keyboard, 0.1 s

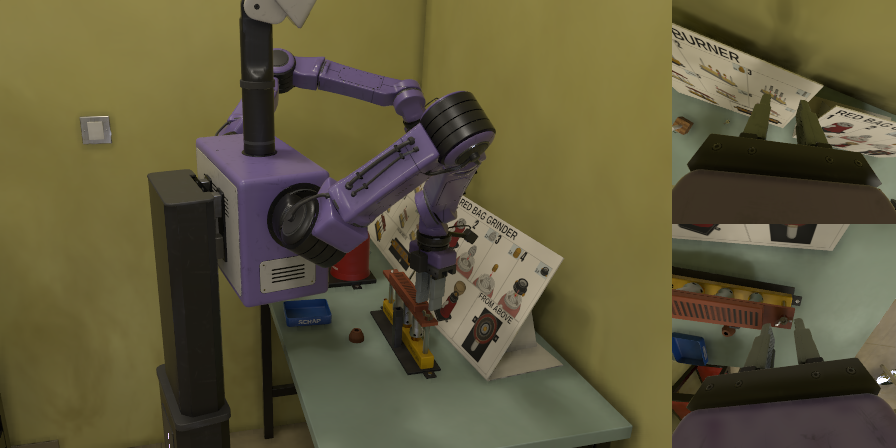R 203 650 1246, 0 100 0, 55 0 -83, 30. L 272 494 1724, 42 88 20, 42 0 -91, 37. Base. Camera 814, 1 36 93, 100 -1 0

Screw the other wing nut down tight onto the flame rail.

R> d11 r2 s6 i1 e2 l2 L> a7 f10 w6 i2 e2 x1
